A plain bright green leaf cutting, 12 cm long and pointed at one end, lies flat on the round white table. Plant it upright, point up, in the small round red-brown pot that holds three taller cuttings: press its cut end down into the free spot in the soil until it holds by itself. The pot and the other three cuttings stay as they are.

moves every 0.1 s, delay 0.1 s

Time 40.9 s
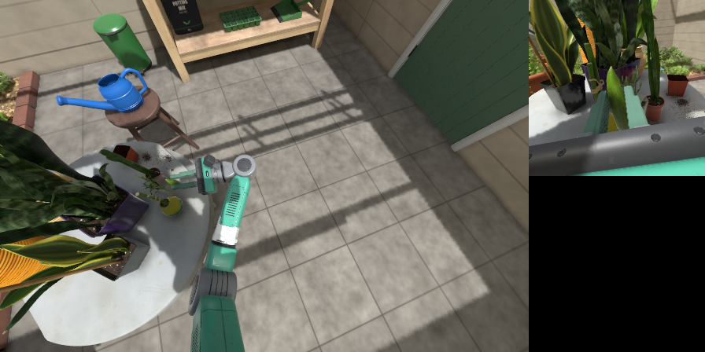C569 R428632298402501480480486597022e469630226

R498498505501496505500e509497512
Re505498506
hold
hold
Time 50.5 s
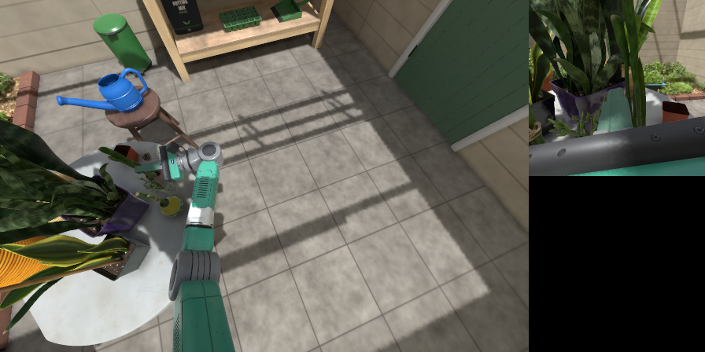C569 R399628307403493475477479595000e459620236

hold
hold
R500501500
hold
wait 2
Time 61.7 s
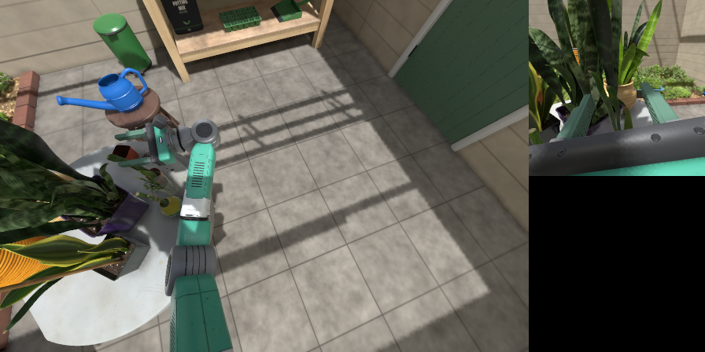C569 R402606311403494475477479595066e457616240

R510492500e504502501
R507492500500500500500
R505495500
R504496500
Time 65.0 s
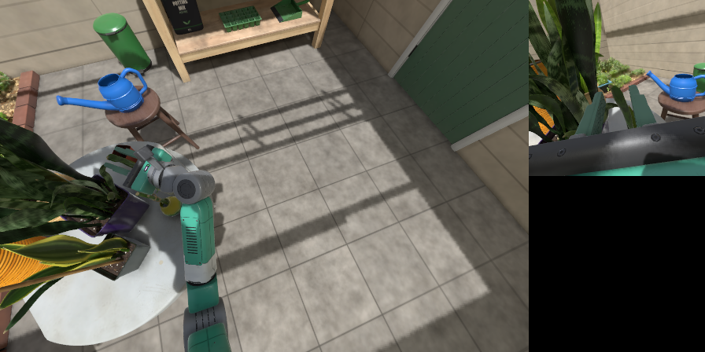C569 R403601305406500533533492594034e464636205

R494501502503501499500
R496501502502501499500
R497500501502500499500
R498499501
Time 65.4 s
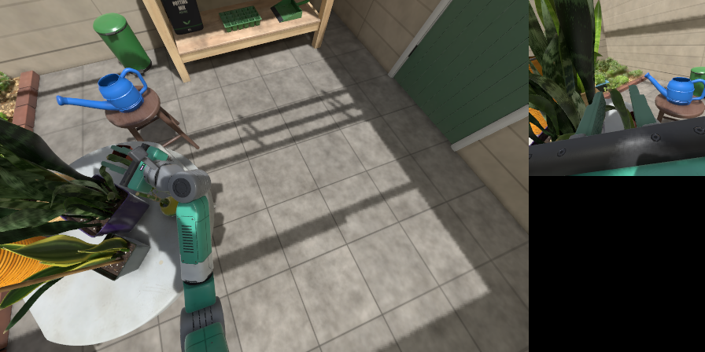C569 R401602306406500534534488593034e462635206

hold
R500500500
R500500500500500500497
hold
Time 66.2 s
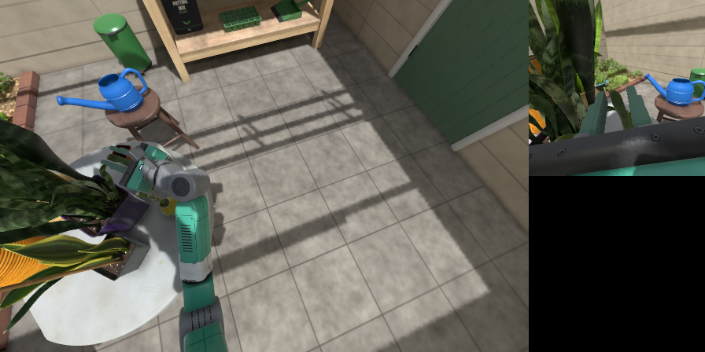C569 R401601306406500534534487593025e462635206

R500500500500500500497
hold
R500500500500500500497
hold
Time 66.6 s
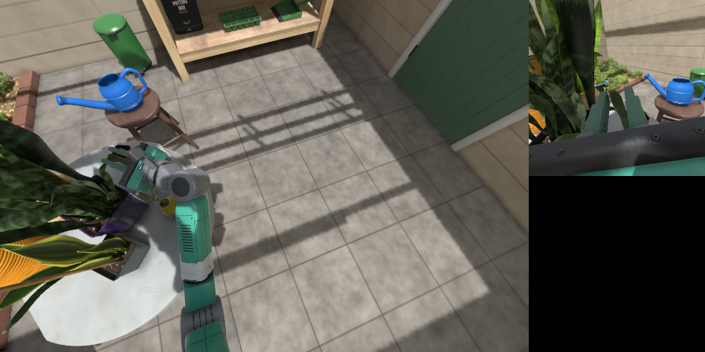C569 R401601306406500534534487593022e462635206

R500500500500500500497
hold
R500500500500500500497
hold
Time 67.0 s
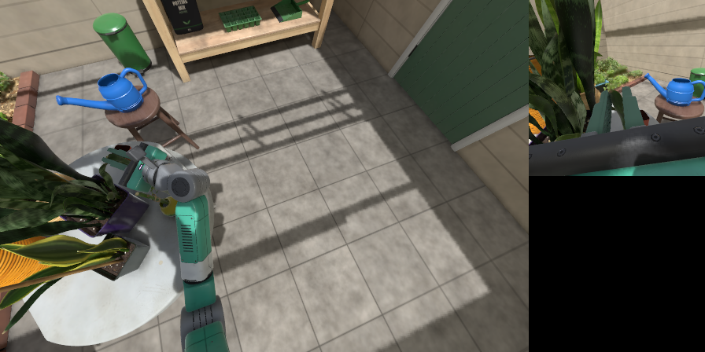C569 R401601306406500534534487593015e462635206

hold
hold
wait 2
R499500500499500499500
R498500501
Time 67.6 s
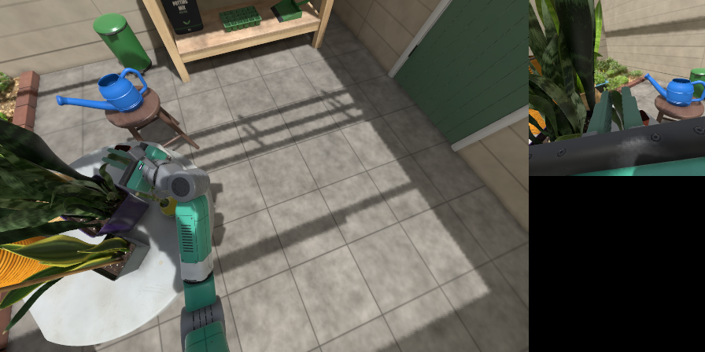C569 R401601306406500534534487593015e462635206

R497500501499500499500
R497500502
R496500502499500498500
R496500502
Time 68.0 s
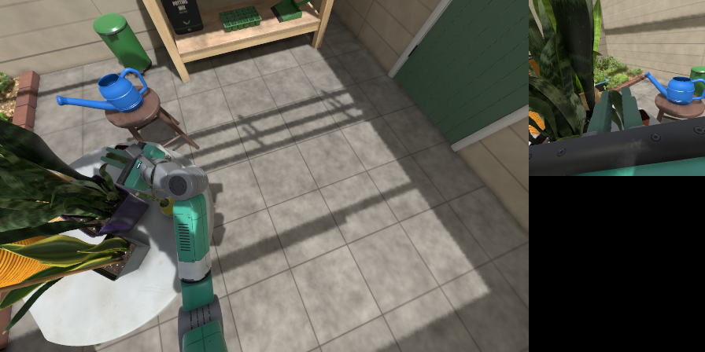C569 R399601307406502534533488593015e461634207

R496500502499500498500
R497500502499500498500
R497500501499500498500
R497500501
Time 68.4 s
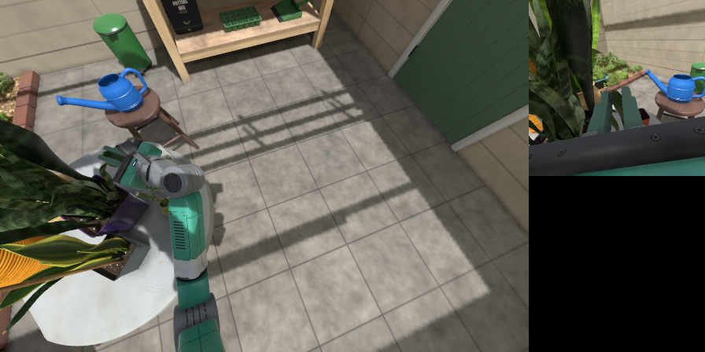C569 R398601307406505534533488594015e459633208

R497500501500500499500
R498500501500500499500
R499500501499500499500
R499500501
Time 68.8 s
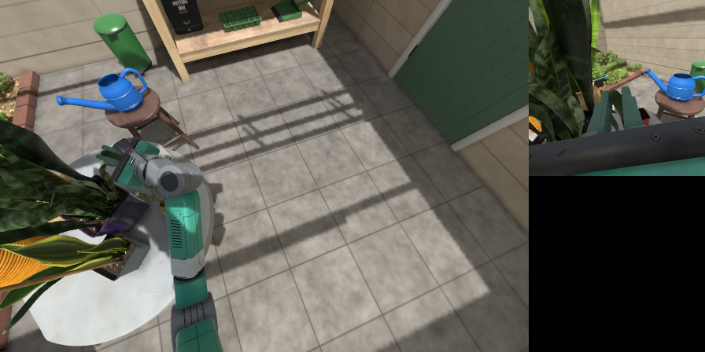C569 R397601308406507534533488594015e458632209

hold
hold
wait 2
R499500500500500499500
hold
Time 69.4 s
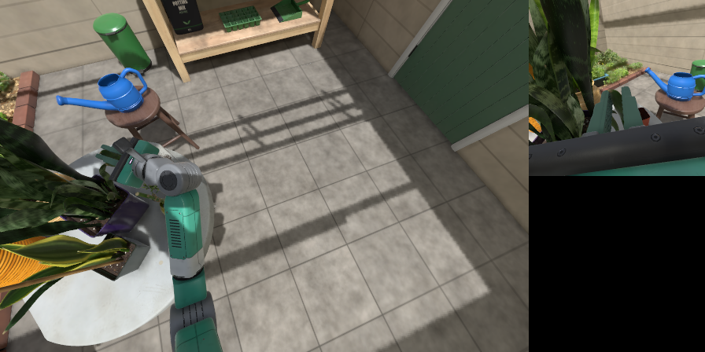C569 R396601308406507534533488594015e457632209

R499500500
hold
R499500500500500500504
hold
hold
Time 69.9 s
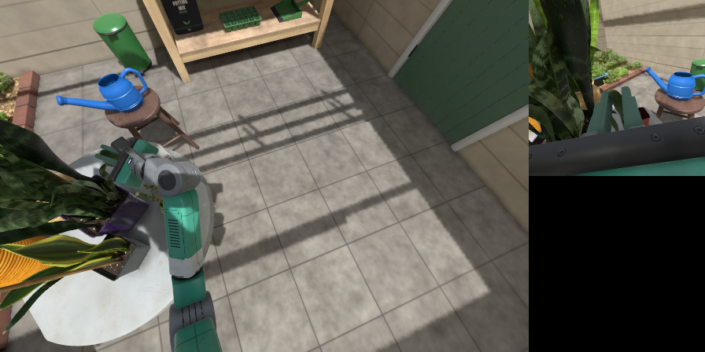C569 R396601308406508534533488594018e457631209

hold
R501500500500500500505
hold
R500500500500500500507
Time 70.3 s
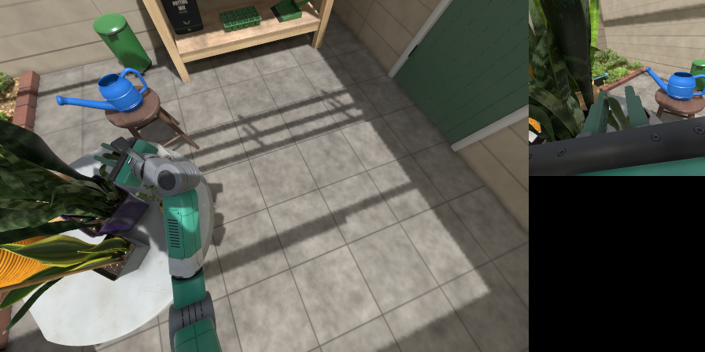C569 R396601308406508534533488594024e457631209

hold
hold
hold
R500500500500500500509
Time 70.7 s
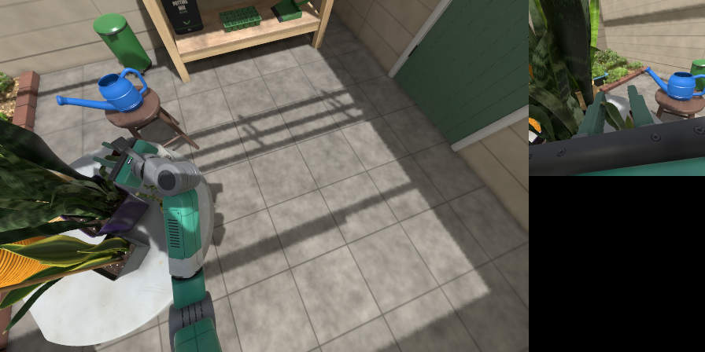C569 R396601308406508534533488594031e457631209

hold
R501500500500500500510
R503500499
R506500498
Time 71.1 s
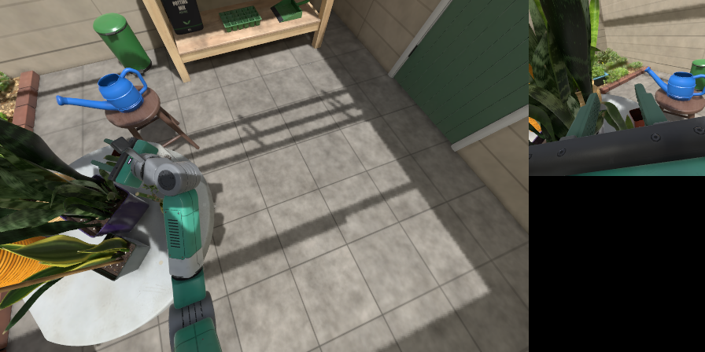C569 R396601308406508534533488594050e457631209

R512500496
R518499494e513507498
R526499491500499500500e517508498
R529500491500497500493e516507499
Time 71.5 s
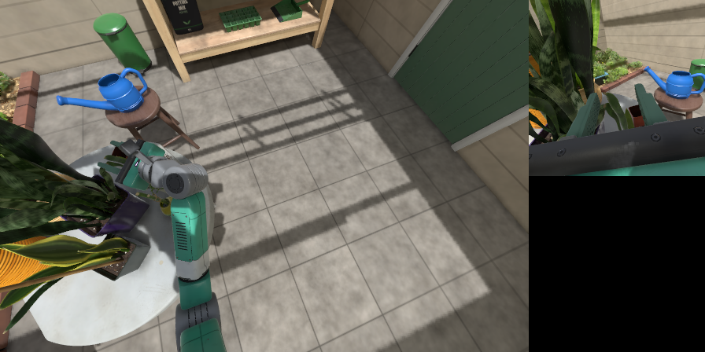C569 R402600306406508534533488594050e460633209

R520502496501492502500
R509504502502486504488
R503505506503483504500
R503505506503483504494
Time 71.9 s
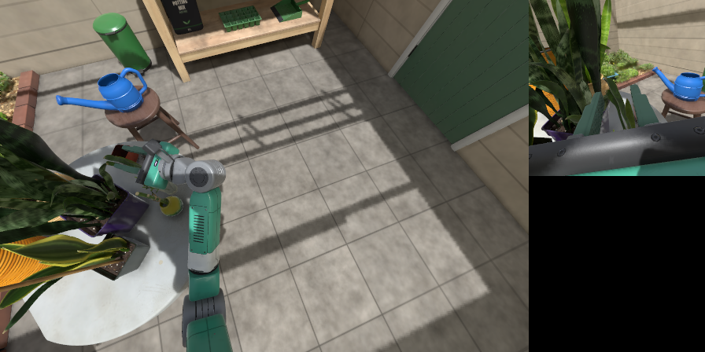C569 R409601304403505524523487597038e462633212

R504505505503484504500
R504505505503484504494
R504505506503484504500e500484532
R504506506502484504496e503484532
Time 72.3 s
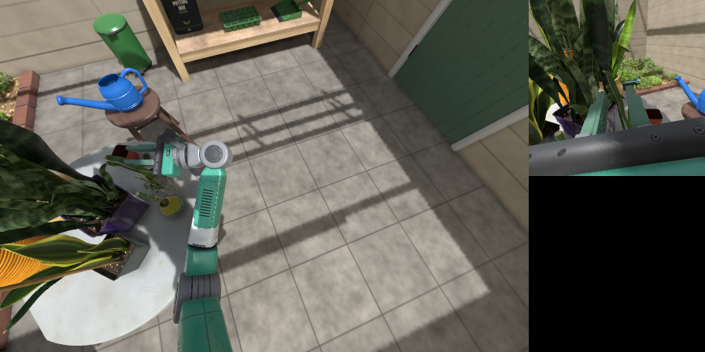C569 R411603307400499500500483599026e459627224

R503511505502485503500
R501516504502487503500
R496524502502492501500
R493530501501497500497
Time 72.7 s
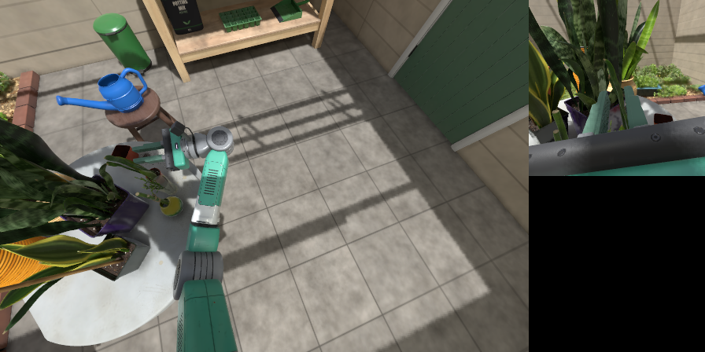C569 R412609309403492476478479595022e461621236

R491535500
R490534500e506504499
R487526499e504504498
R485516497
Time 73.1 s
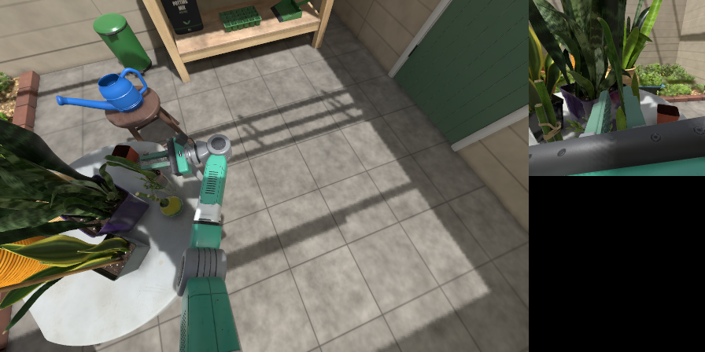C569 R408623309403493475477479595019e462620238

R485509497
R488505498
hold
R498500499
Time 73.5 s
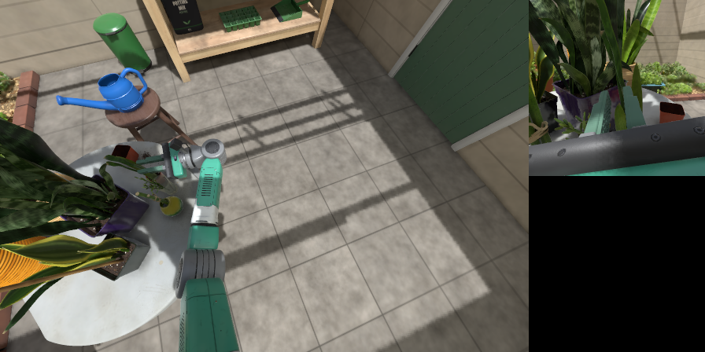C569 R402626308403493475477479595019e462621237

R500500499
hold
hold
R500500501500500500481
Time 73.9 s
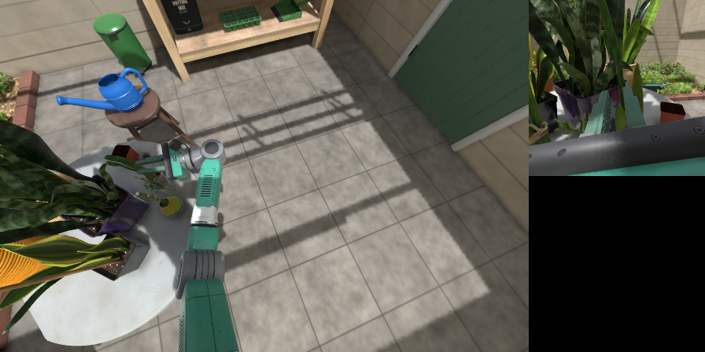C569 R402626308403493475477479595019e461621236

hold
hold
hold
R499500499
R496501499
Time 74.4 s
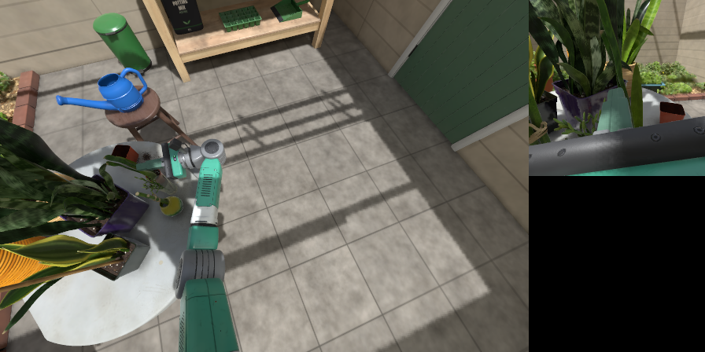C569 R402626308403493475477479595000e461621237

R495501498
R495501498
R496502499
R497503499
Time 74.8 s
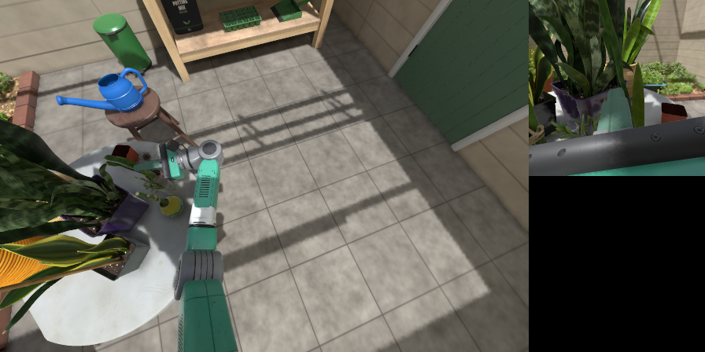C569 R400627307403493475477479595000e461621236

R498502500
R499502500
hold
R500501500
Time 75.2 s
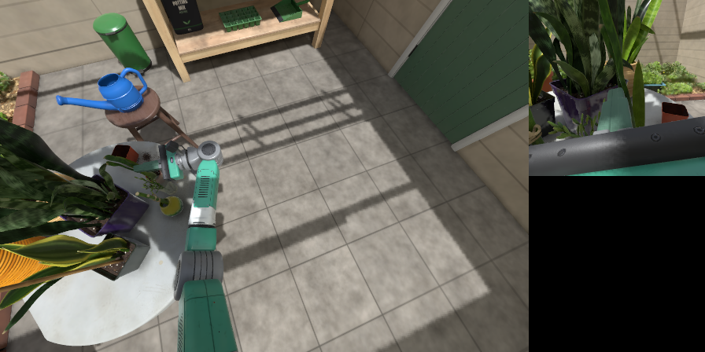C569 R399628307403493475477479595000e461621236

hold
R500501500
R500501500
R500501500
hold
R500501500
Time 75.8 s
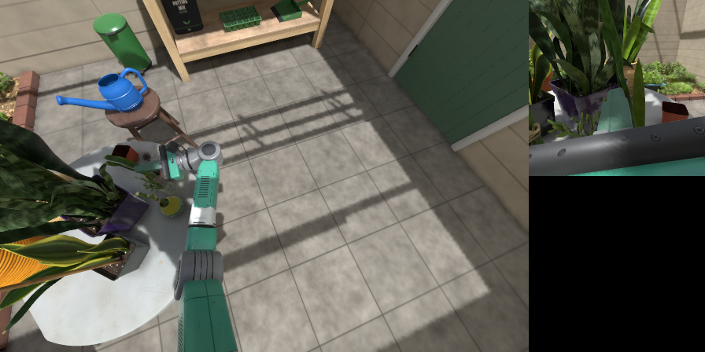C569 R399628307403493475477479595000e461621236

hold
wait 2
R500501500
hold
R500501500
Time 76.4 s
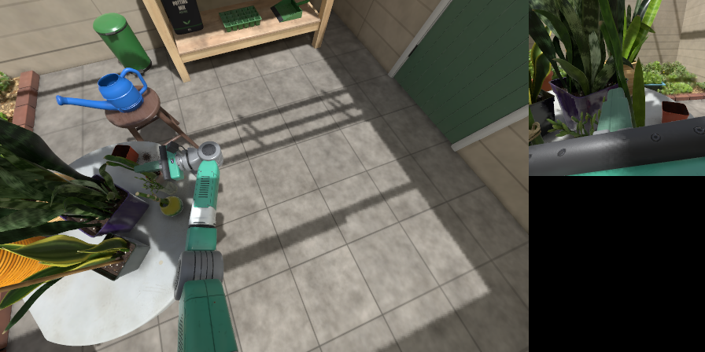C569 R399628307403493475477479595000e461621236

hold
R500501500
hold
hold
R500500500
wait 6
R500499500
hold
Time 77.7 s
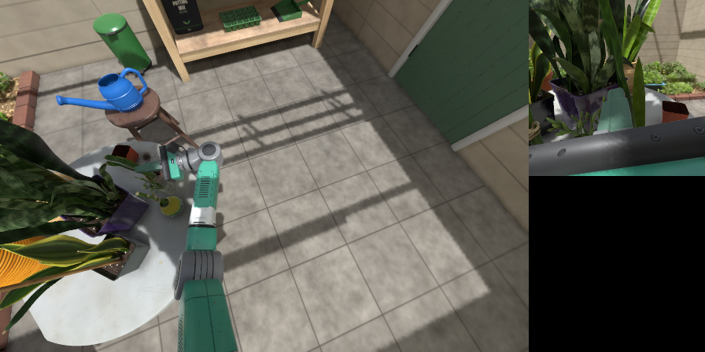C569 R399629307403493475477479595000e461621236

R500498500
R501498500
R502498500
R503499501
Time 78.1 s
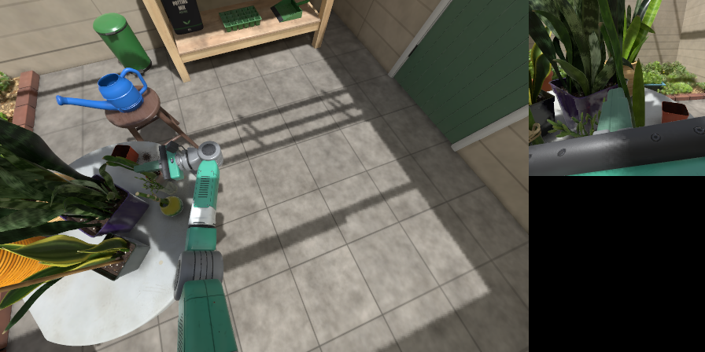C569 R399628307403493475477479595000e461621236

R505499502
R509498503
R513497503
R516497503
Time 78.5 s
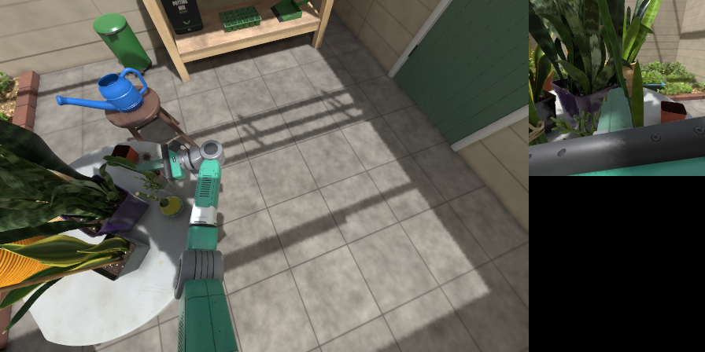C569 R401627308403493475477479595000e461621236

R516496504
R515495504
R512495504
R507498502
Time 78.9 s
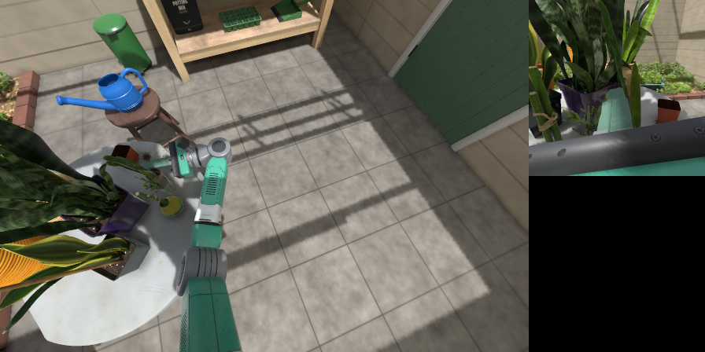C569 R408626309403493476477479595000e463620238

R502499500
hold
hold
hold
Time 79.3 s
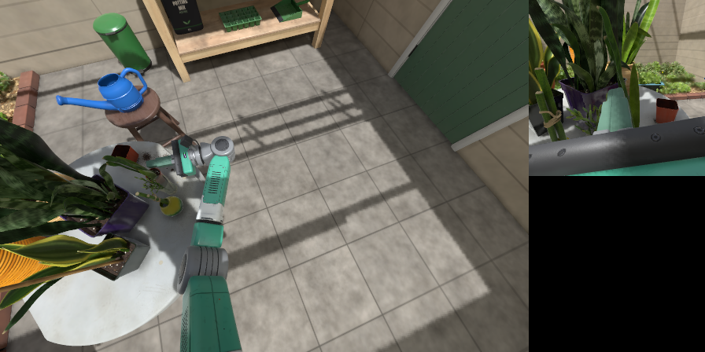C569 R410625310403493475477479595000e463620238

R493502499
R486504497
R481504494
R481503493e497504493
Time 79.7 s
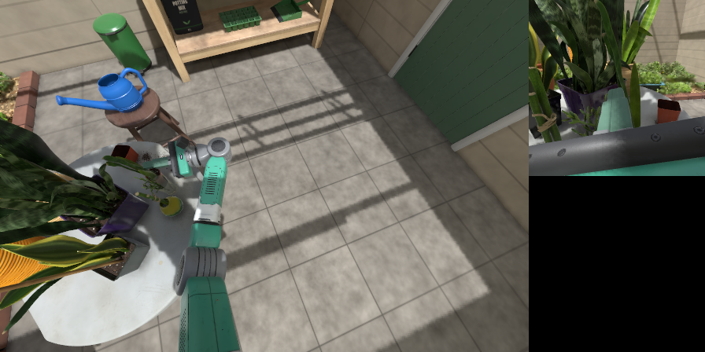C569 R407626309403493475477479595000e462620238

R484503494e498504493
R487504495
R491503497
R494502498
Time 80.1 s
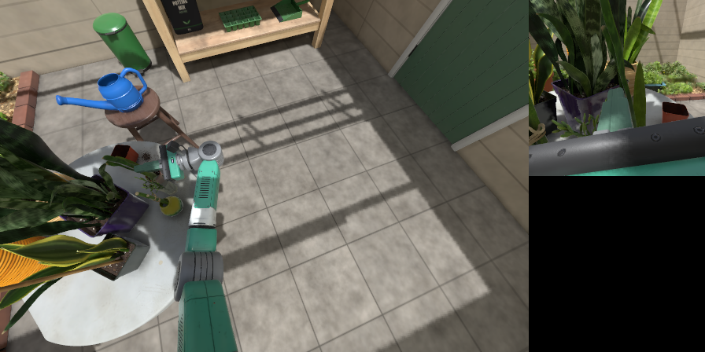C569 R400627307403493475477479595000e461621235

R497501499
hold
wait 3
R500501500
R500501500500500501500
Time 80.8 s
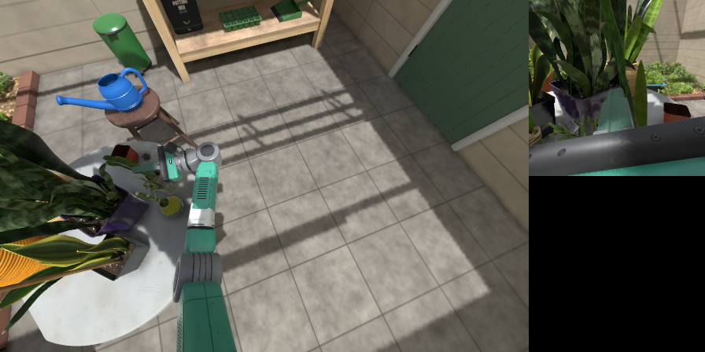C569 R399628306403493475477479595000e460621235

hold
hold
hold
R500501500
hold
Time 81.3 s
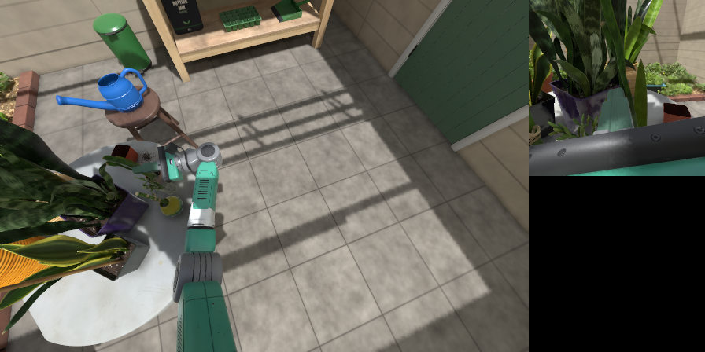C569 R399628306403492475477478595000e460621235

hold
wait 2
R500501500
hold
hold
